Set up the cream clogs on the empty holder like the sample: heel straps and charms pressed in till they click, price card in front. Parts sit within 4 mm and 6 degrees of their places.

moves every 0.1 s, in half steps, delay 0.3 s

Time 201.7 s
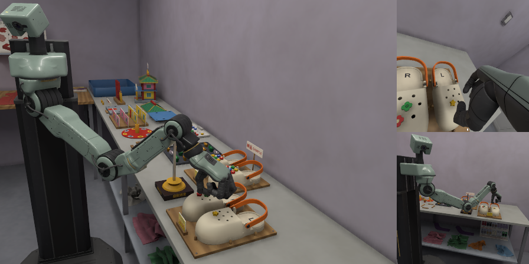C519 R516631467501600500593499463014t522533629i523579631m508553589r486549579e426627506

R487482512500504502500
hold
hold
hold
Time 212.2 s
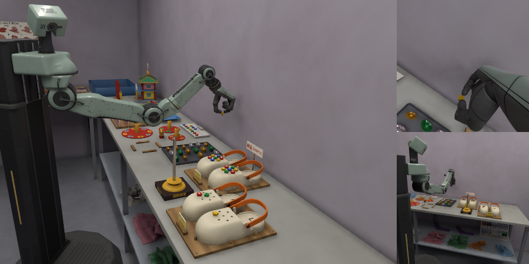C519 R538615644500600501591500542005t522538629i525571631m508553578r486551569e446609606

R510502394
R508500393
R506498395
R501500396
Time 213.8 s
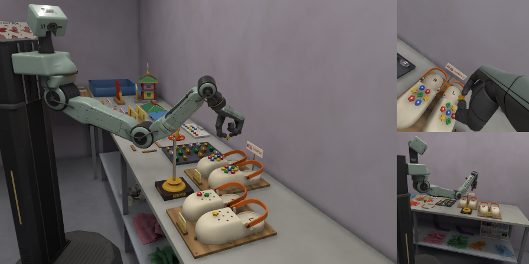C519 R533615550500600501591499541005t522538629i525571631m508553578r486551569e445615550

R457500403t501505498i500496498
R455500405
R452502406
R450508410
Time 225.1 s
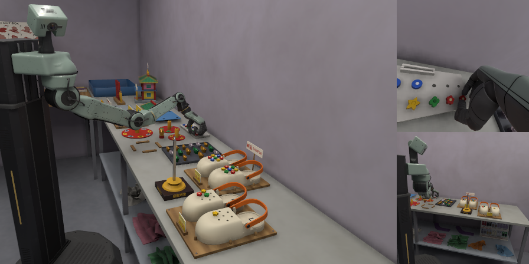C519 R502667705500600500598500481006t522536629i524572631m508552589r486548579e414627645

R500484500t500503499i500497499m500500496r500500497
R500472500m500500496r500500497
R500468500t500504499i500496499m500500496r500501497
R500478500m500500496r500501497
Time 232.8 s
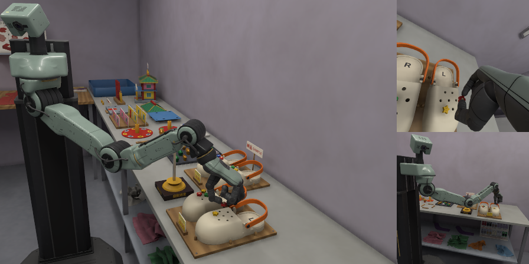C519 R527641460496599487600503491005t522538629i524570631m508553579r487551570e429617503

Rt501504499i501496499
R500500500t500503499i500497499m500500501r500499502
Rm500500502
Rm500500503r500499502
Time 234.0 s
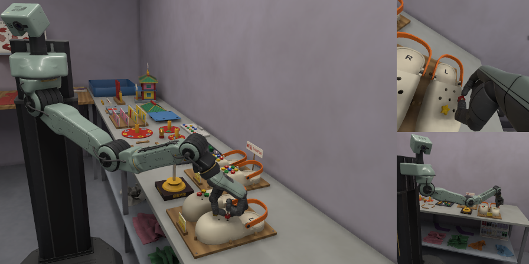C519 R529648458499600492600501498005t522537629i525569631m508553582r487550573e428614500

hold
hold
hold
R500500500500500502500
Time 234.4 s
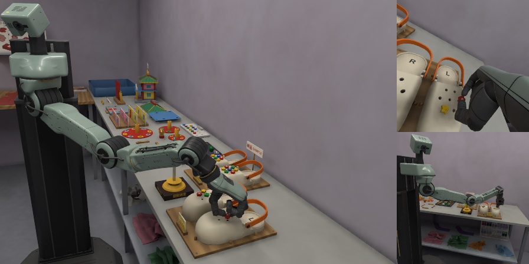C519 R529648458500600500600500502005t522537629i525569631m508553582r487550573e428611497

R500500500499502506500
R502500500498502508500
R502502500498502508500
R500500500497502505500
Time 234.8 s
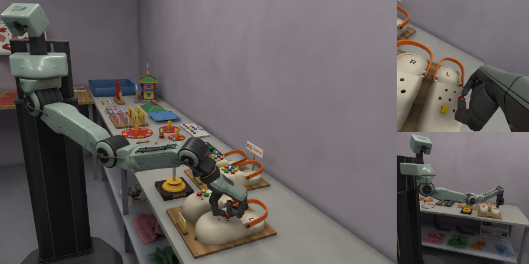C519 R529648458499600500600501502005t522537629i525569631m508553582r487550573e429609497

R500502500497502505500
R500506500
R500510500
hold
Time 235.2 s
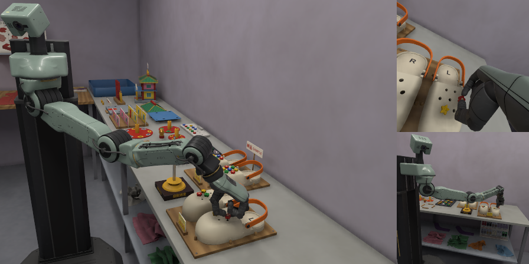C519 R529648458493600498600507501005t522537629i525569631m508553582r487550573e430605498

hold
hold
hold
R500502500
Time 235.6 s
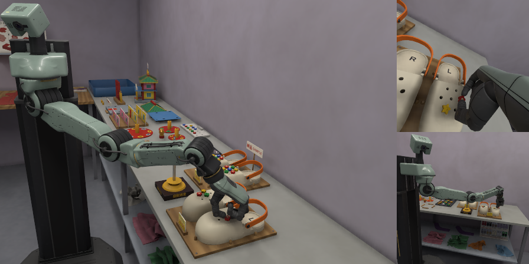C519 R529650458492600498600508500005t522537629i525569631m508553582r487550573e430605498

R500504500t501503499i500498499
R500504500t500501500i500499500
Rt500499500i500501500
hold
Rt500498500i500502500
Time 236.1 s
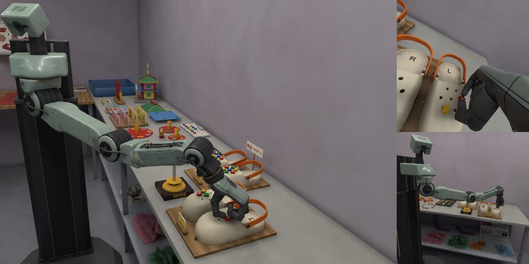C519 R529650458492600498600508500005t523537629i525569631m508553582r487550573e430605498

Rt500498500i500502500
Rt500496500i499504500m500500501r500500501
Rt500498500i499506500m500499504r500499503
Rt500500499m500499506r500499505
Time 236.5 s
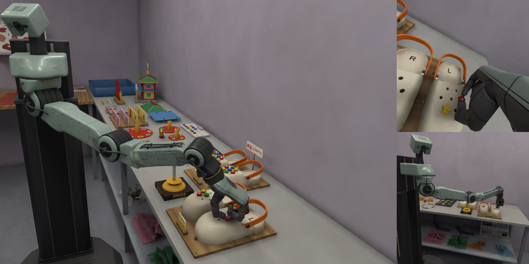C519 R529651458492600498600508500007t522536629i525571631m508553582r487550573e430605498

Rt500502500m500500505r500499505
R500494500t500500499i500502500m500500504
R498472500t500499500i500502500
R498446500
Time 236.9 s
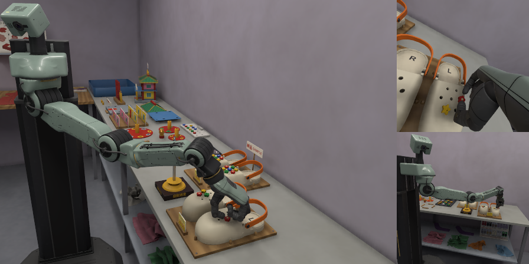C519 R529651458492600498600508500011t522535629i524577631m508552587r487549578e430605498

R492428498500504500500r500500501
R482420498500508500500
R474424499502514498500
R468432497502516498500
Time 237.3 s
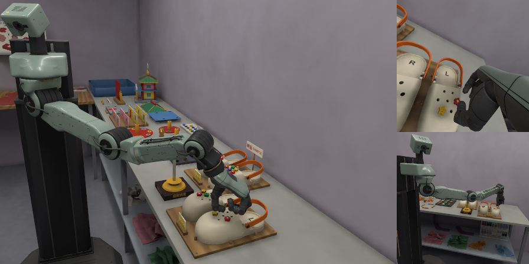C519 R528640458493600498600507499012t522534629i524579631m508552589r487549579e431602498

R468448497500516500500
R472464498500514500500
R484484501502508500500
hold
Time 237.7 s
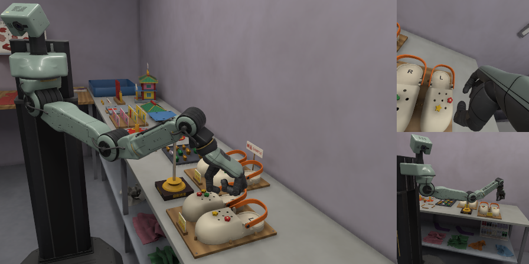C519 R522625458494600499599506488013t522534629i524579631m508552589r487549580e430606497

R500502500
hold
hold
B500500503
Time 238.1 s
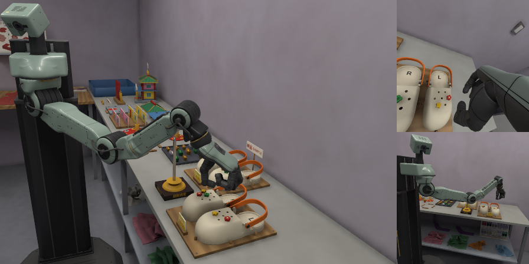C519 R520623458494600500599506484013t522534629i524579631m508552589r487549580e429607497

B499500509
B498500516
B498500522
R501498504 B498500528
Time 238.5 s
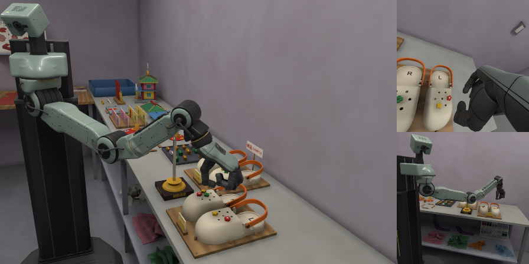C519 R521623460494600500599506485013t522534629i524579631m508552589r487549580e430607498

B497500534
B496500539
R500500502 B495500544
B495500549
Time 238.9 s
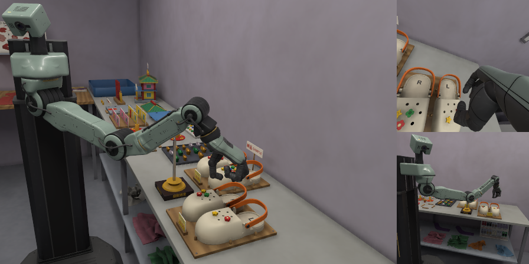C519 R529623477494600500600506494013t522534629i524579631m508552589r487549580e435607508

R500500502 B495500553
B495500556
B494500560
B494500563
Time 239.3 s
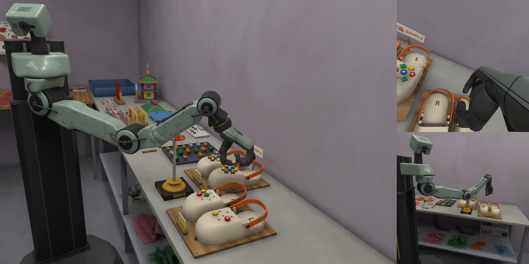C519 R539623509494600499599506509013t522534629i524579631m508552589r487549580e442607525

R500498502 B494500565
B494500566
B493500567
B493500567
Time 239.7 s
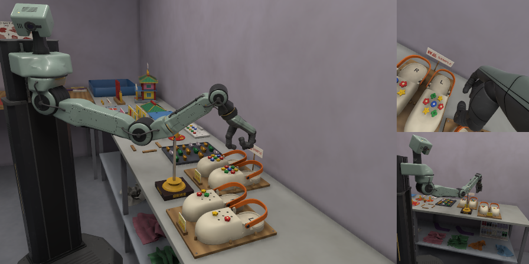C519 R546623551494600497596506528013t522534629i524579631m508552589r487549580e448607548

B493500568
B494500567
B494500565
B494500563
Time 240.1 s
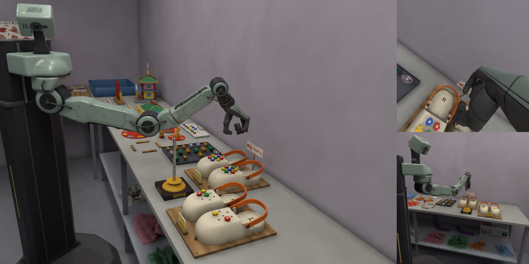C519 R544623598495600496588506547013t522534629i524579631m508552589r487549580e448607574

B494500561
B494500558
B494500553
R500500498 B495500549
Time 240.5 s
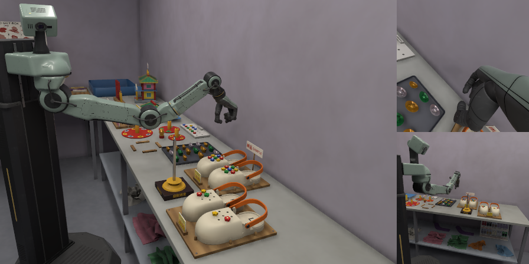C519 R533623640496600495577506563013t522534629i524579631m508552589r487549580e444607598

B496500544
B496500540
R500500498 B496500534
B497500528
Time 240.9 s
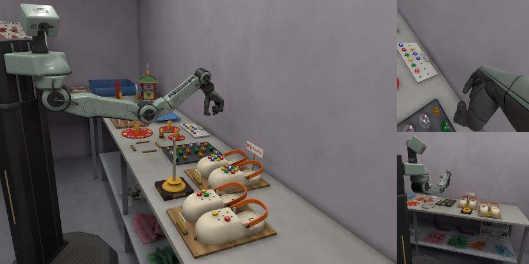C519 R518623671497600495566506575013t522534629i524579631m508552589r487549580e437607616

B498500522
R503500496 B498500516
R503500495 B499500510
hold
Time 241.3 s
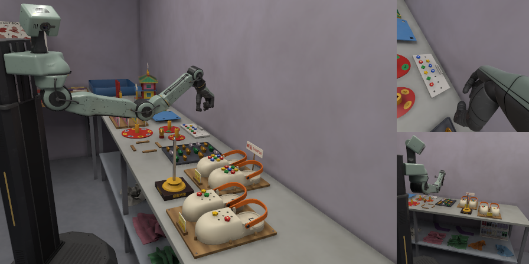C519 R507623688497600494559506580013t522534629i524579631m508552589r487549580e431607626

R500500500
hold
hold
hold
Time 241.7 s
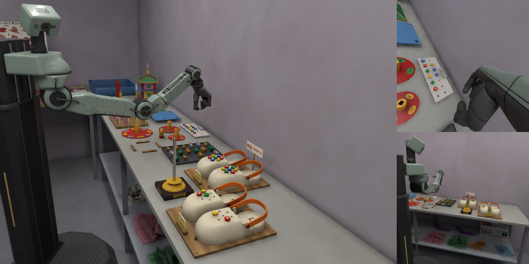C519 R505623691497600494558506581013t522534629i524579631m508552589r487549580e430607628

R494530519502514500500
R487562540502526498500
R483582554503532496500
R482584557503536496500
R480586555503538496500
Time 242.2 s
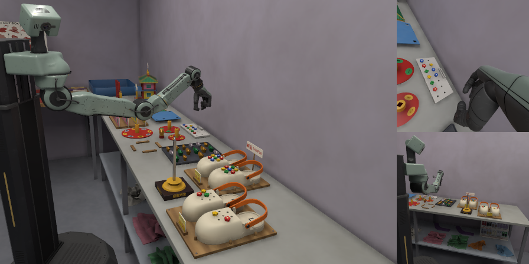C519 R505628694497600496564505577013t522534629i524579631m508552589r487549580e427612630

R481584553503536496500
R484582548503532496500
R487576542503526496500
R491562525503516496500
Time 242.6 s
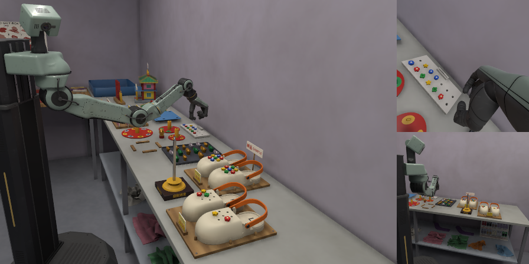C519 R501646706498600498582503557013t522534629i524579631m508552589r487549580e418622636

R496544509
R500524500
hold
hold
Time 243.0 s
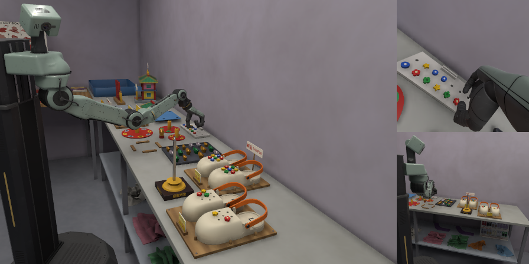C519 R498661714499600500590500543013t522534629i524579631m508552589r487549580e413626639

hold
R500508500500502500500
R500516500
R500520500
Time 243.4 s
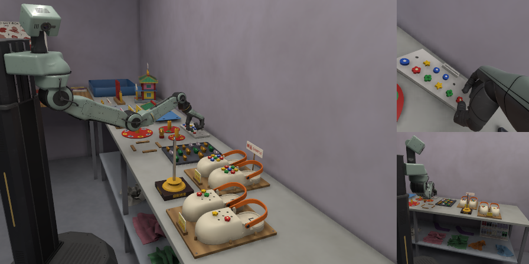C519 R498663714500600501590500543013t522534629i524579631m508552589r487549580e413626639

R502516500498500498500
R502510498
hold
hold
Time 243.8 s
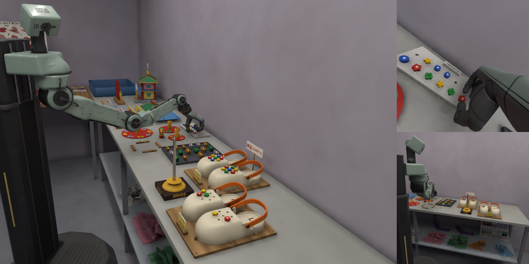C519 R499667714500600500591500542013t522534629i524579631m508552589r487549580e412627639

Rt500502500i500498500
Rt500505500i500495500
Ri500494500
Ri501494500
Ri501494500
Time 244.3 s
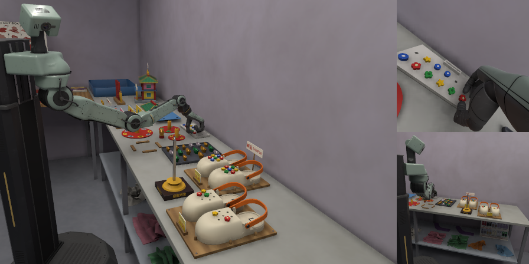C519 R499668714501600500591500542010t522536629i524577631m508552589r487549580e412627638

Rt500497500i500499499
Rt500500499i500498498m500500498r500500498
Rt500502498i500498498m500500496r500500496
R498498500t501504498i501497499
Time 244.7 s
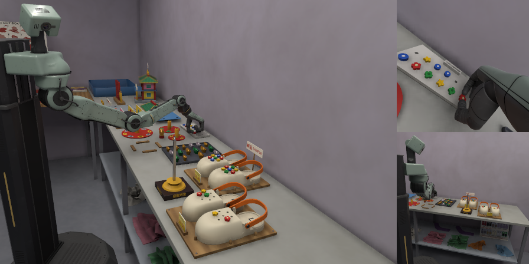C519 R499667714501600500591500542006t522537629i524572631m508552589r487549580e412627638

R498492500m500500496r500500496
R500484500i500497499m500500496r500500497
R500472500m500500496r500500497
R500466500t500502500i500498500m500500497r500501497
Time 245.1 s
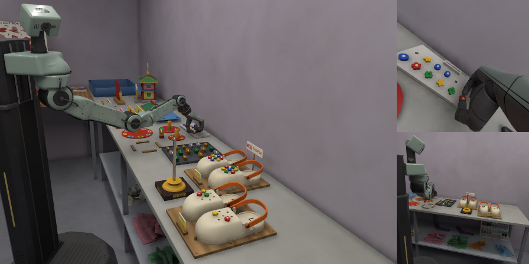C519 R499667714501600500591500542005t523538628i525571630m508552585r487549576e412628638

R500478500
Rr500501500
Rt500503499i500497499m500500501
hold
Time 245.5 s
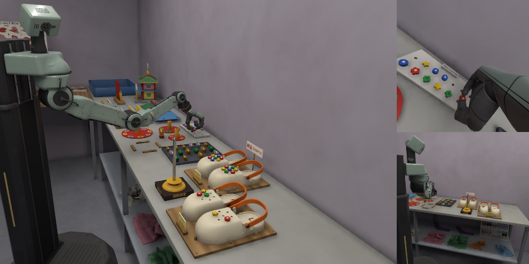C519 R499661714501600500591499542005t523538628i524571631m508552581r487550572e413626639

R500496498
R502482490500490500500
R502468482500478500500
R503460474502470502500
R504456470502468502500
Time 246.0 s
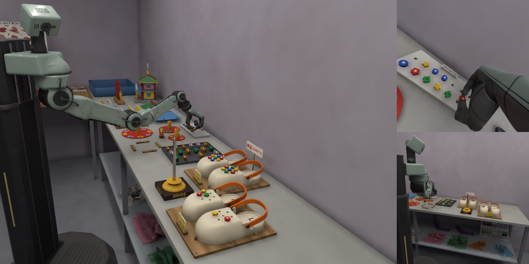C519 R499661713501600500590500543005t522538628i524571631m508552582r487550572e413626638

R504452470500466500500
R504450472500466500500
R504450470500466502500i501496498
R504452470500466502500t501504499m500501499r500500499
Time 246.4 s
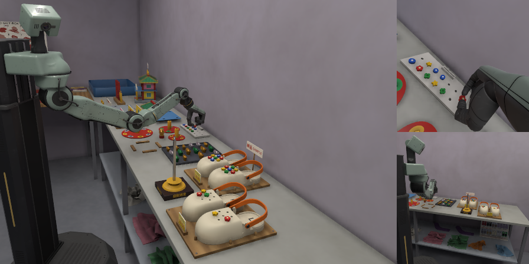C519 R499652708501600500578499563005t522538628i524571631m508552582r487550572e418626633

R506452471500466502500t501505499m500501498r500500498
R504452470500466502500m500501497
R504452470502466502500t500505498r500501498
R504454470502466502500t500504498
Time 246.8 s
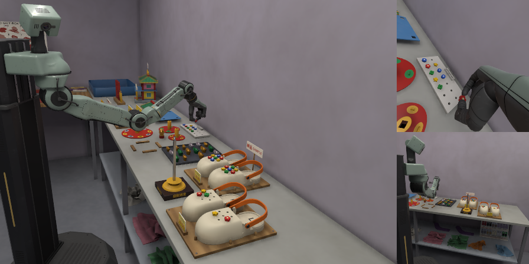C519 R500641701501600500559500581005t523538629i524571631m508553581r487550572e424620629

R504452472500468500500
R503456474500470500500
R503464478500474502500
R502474482500482502500
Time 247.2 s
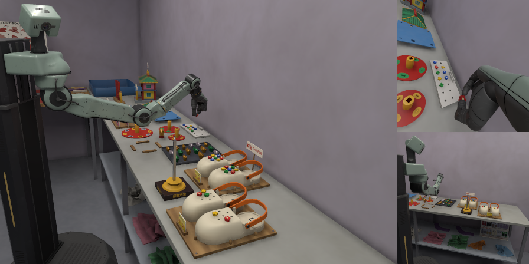C519 R501630695500600500535500594005t523538629i524571631m508554579r487551570e430611625

R502486490500490500500
Ri500497499
Rt500503499m500499502r500499502
hold
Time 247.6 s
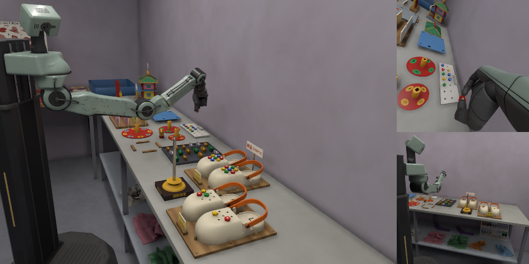C519 R502623690500600500518500598005t523538629i524571631m508554578r487551570e434604623

Rm500499503r500499502
Rm500500502 B500500497
B501500491
B502500484
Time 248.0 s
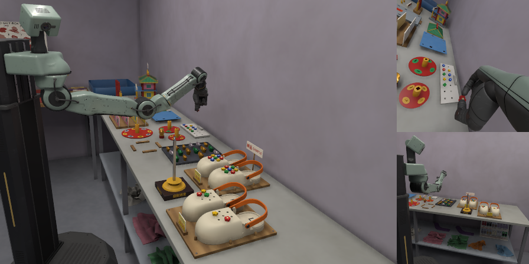C519 R502623690500600500518500598005t522538629i524571631m508553580r487550571e434604623

B502500477
R503500496 B503500471
R501498496 B503500466
B504500460
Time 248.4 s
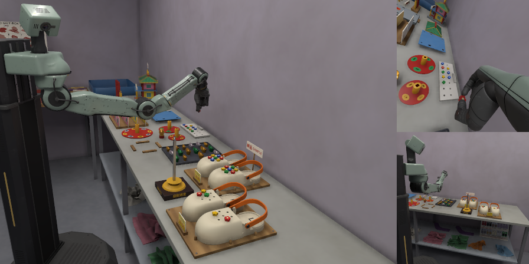C519 R506623684500600500521500598005t522538629i524571631m508553582r487550572e436604618

R500500498 B504500455
B505500451
R500500498 B505500446
B506500442
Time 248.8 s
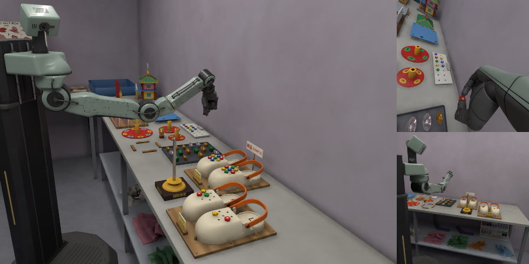C519 R519623663500600500532500595005t522538629i524571631m508553582r487550572e442604604

B506500439
B506500437
R500500498500502500500 B507500435
B507500434
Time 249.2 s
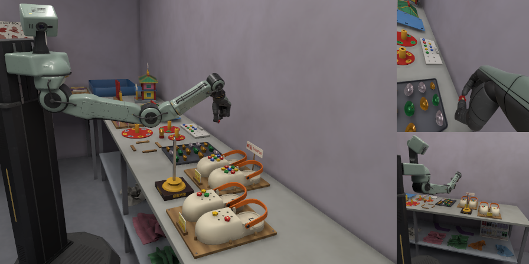C519 R533623628500600500548500588005t522538629i524571631m508553582r487550572e448604582

B507500433
B506500433
B506500433
B507500434
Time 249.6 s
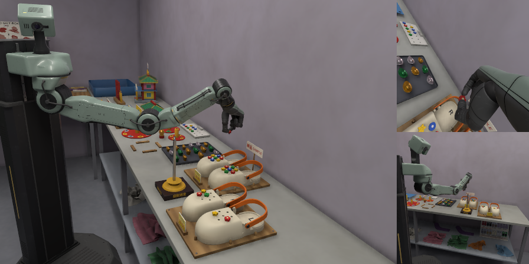C519 R542623584500600500565500576005t522538629i524571631m508553582r487550572e449604557

B507500436
R500500500 B506500439
B506500442
B506500446
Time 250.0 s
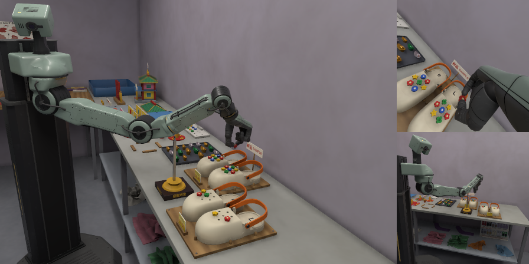C519 R542623539500600500579500561005t522538629i524571631m508553582r487550572e445604532

B505500450
B504500454
R500500502 B504500459
R499498504 B504500465
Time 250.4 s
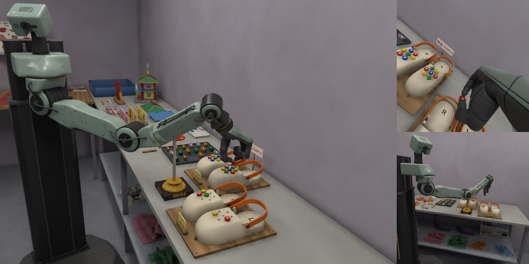C519 R534623501500600500589500546005t522538629i524571631m508553582r487550572e438604512

B503500472
B502500478
R502500502 B502500484
B501500490
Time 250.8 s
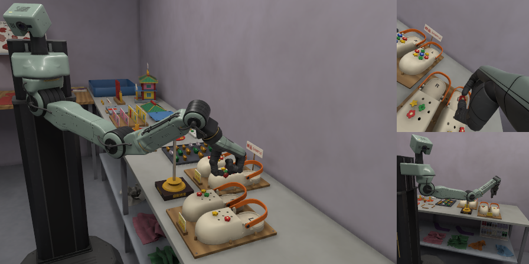C519 R525623477500600500594500535005t522538629i524571631m508553582r487550572e432604499

R502500502
hold
hold
hold
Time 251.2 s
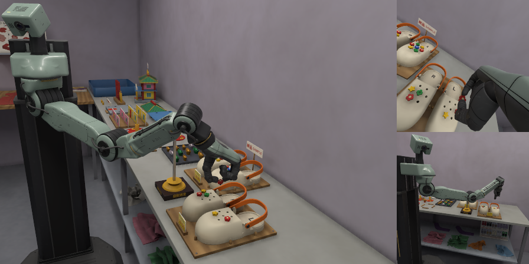C519 R521623468500600500595500530005t522538629i524571631m508553582r487550572e429604496

R498500498500498500500
hold
hold
hold
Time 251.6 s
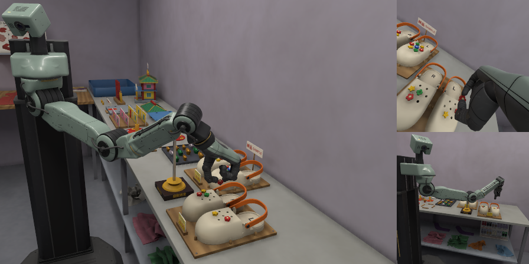C519 R521623469500600500595500531005t522538629i524571631m508553582r487550572e430604496

R501528504
R504556509500498500500
R506574509
R505576507
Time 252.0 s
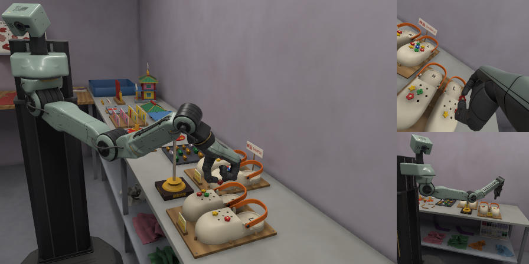C519 R521625469500600500595500531005t522538629i524571631m508553582r487550572e429606496

R501568504
R502554502
R502542502
R500530502
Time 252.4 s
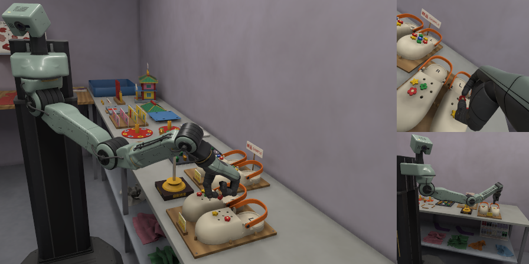C519 R522641471500600500595500532005t522538629i524571631m508553582r487550572e428615499

R500516500
hold
hold
hold
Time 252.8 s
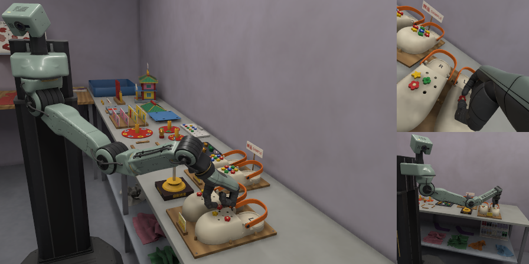C519 R523648471500600500595500532005t522538629i524571631m508553582r487550572e427618500

hold
R500500502502502502500
R500502502501504506500
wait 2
R500504502502500500500
